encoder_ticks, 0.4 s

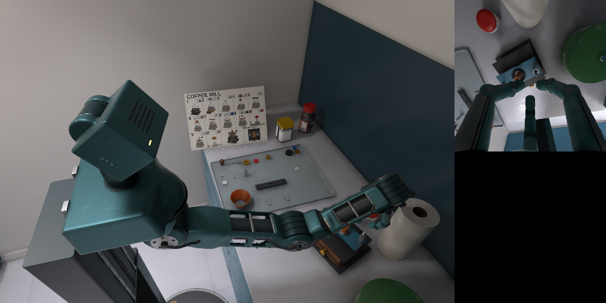R joints 7 65 65 34 -103 138, 670 -6 232, 1 0 -100, -62 -79 -1, 25, tips 0 -20 152, 18 10 152, -18 10 152. Torso joints 698. Base. Camera 169 -387 991, 13 72 -68, 98 -21 -4
2122,2791,2783,2439,876,3615,25,0,-20,152,18,10,152,-18,10,152,698,0,0,2048

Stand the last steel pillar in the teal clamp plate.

2033,2749,2956,2446,787,3722,25,0,-20,152,18,10,152,-18,11,152,698,0,0,2048
